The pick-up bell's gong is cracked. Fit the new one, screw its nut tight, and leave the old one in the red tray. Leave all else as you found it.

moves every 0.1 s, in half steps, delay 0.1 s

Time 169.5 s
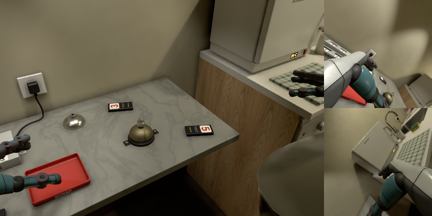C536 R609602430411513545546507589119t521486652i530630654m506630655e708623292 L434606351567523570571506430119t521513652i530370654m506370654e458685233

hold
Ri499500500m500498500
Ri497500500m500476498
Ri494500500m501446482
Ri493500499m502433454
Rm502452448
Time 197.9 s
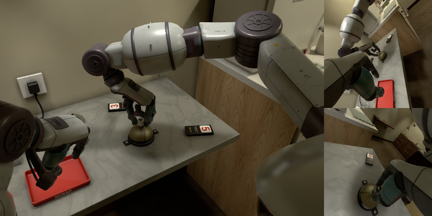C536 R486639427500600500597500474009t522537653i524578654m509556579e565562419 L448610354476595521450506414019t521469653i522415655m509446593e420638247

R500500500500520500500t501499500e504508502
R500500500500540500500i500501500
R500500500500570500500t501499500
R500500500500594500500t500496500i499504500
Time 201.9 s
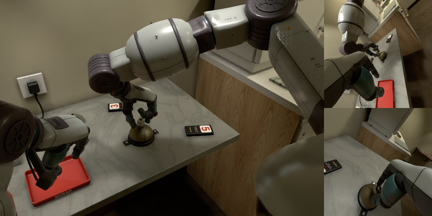C536 R487639427500600500587500550018t522531654i523584655m509554593e568547415 L448610354476595521450506414019t521469653i522415655m509446593e420638247

R500502500500498500500t500503500i500498500
Rt500506500i501495500
R500500500500498500500t500506500
R500500500500496500500t500506500i501495500
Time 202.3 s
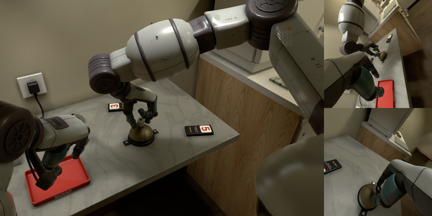C536 R487639427500600500587500550014t522534654i523582655m509554593e569547415 L448611354476595521450506414019t521469653i522415655m509446593e420638247

R500500500500496500500t500500499i501495500
R500500500500492500500t500503499i500497499
R501500502500474500500t500509498i500493498m500500498
R501500502500452500500t501515496i501488496m500499496
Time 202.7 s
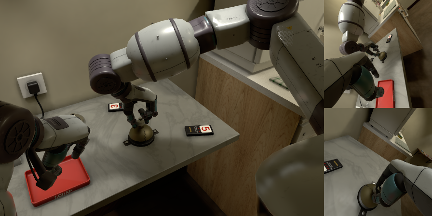C536 R487639427500600500585500553011t522535653i524579655m509554593e569547415 L448610354476595521450506414019t521469653i522415655m509446593e420638247

R501498502500424500500t501516496i502487496
R501498502500402500500i502487496m500500496e583496512
R501498502500390500500m500500496
R501500502501386502500m500500496
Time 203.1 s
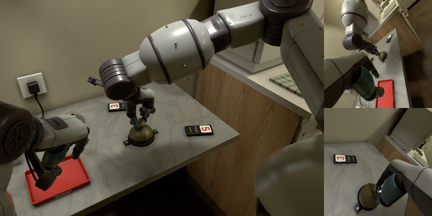C536 R486639427501600500549500587008t522537653i523578655m509554589e579545417 L448610354476595521450506414019t521469653i522415655m509446593e420638247

R500498500499386503500m500500496
R500498500499388503500e633540510
R499498503499388503500m500500496
R498498501499392503500e602510491
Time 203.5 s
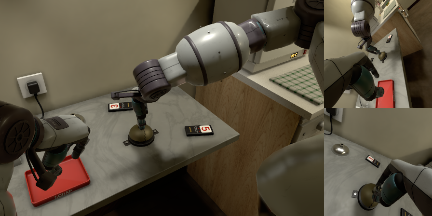C536 R486639427502600500471501596008t522538653i523578655m509554584e603549419 L448610354476595521450506414019t521469653i522415655m509446593e420638247

R498498501499408503500t500514496m500500497e563472480
R498498501499426503500m500501498e542474484
R500500500498434501500
R500500500497438502500i502486496m500502498e524506497
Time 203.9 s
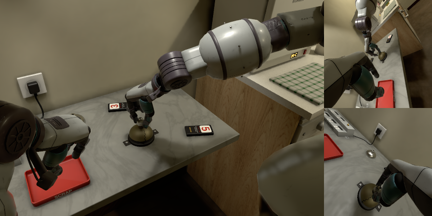C536 R486639427501600501418501557008t522538653i523578655m509554580e617547416 L448610354476595521450506414019t521469653i522415655m509446593e420638247

R500500500497442502500
R498498501499444503500
R498498501501444502500
R498498501500444500500
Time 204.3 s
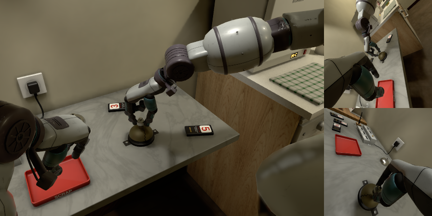C536 R486639427500600501402500518009t521538653i523578655m509556578e621550417 L448610354476595521450506414019t521469653i522415655m509446593e420638247

R499498498497440499500
R499498498497438499500
R499498498500436500500
R499498498500428500500
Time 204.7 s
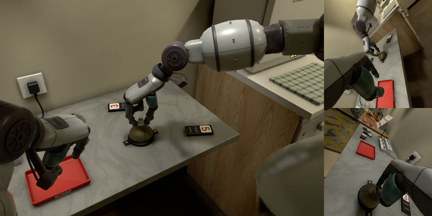C536 R486639428500600500403500476009t521538653i523578655m509556578e619559419 L448610354476595521450506414019t521469653i522415655m509446593e420638247

R499498498499418498500
R498500497499408498500
R498500497501398497500
R498498497501390497500
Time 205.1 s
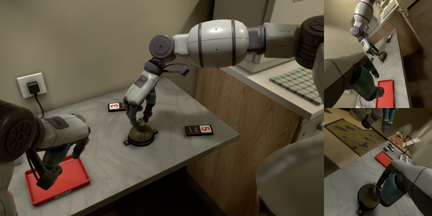C536 R486639427499600500431499428009t521538653i523578655m509556578e608565423 L448610354476595521450506414019t521469653i522415655m509446593e420638247

R499498498501386497500
R501498497502386496500
R501498497504386495500
R501498497504386495500
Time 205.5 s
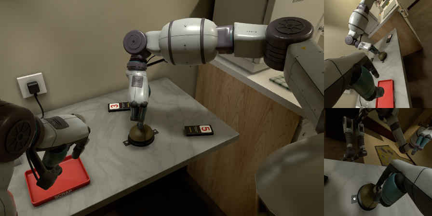C536 R486639427497600499503499400009t522537653i523577655m509556578e586566423 L448611354476595521450506414019t521469653i522415655m509446593e420638247

R501498497504386495500
R502498499504386495500
R502498499504386495500
R502498499504400495500
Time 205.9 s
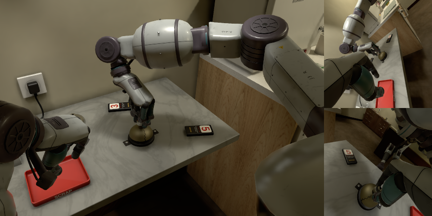C536 R486639427498600498575501433009t522537653i523577655m509556578e569564420 L448611354476595521450506414019t521469653i522415655m509446593e420638247

R502498499505440497500
hold
hold
hold
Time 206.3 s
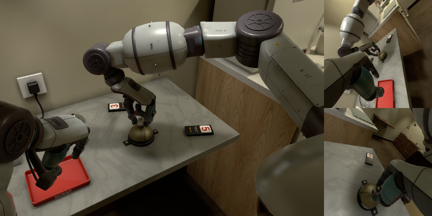C536 R486639427499600499597501474009t523537653i523577654m509556578e565562419 L448610354476595521450506414019t521469653i522415655m509446593e420638247

R500498500503502498500t500510498i502492498
R501498502503506498500t500502500i500498500
R501500502502516499500t500499500i500501500
R500500500500532500500e503516505
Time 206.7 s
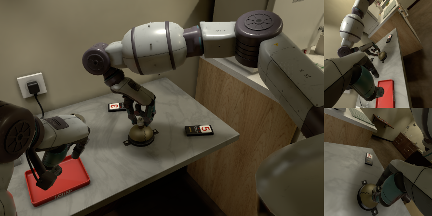C536 R486639427500600499596500472010t522537654i524578655m509556578e565562419 L448610354476595521450506414019t521469653i522415655m509446593e420638247

R500500500500562500500t500500499i500501500
R501500502500590500500t501499500
R501500502500604500500t500497500i499503500
R501500502498606501500t500496500i499504500
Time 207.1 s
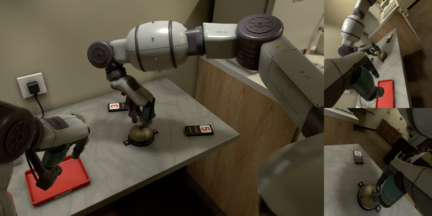C536 R486639427500600500577500436013t522535653i523580655m509556578e567564420 L448611354476595521450506414019t521469653i522415655m509446593e420637247

R500500500498606501500t500497500i499503500
R501500502498606501500m500499505
R501498502499608503500i500501500m500499507
R501500502499608503500t499500500m500500507
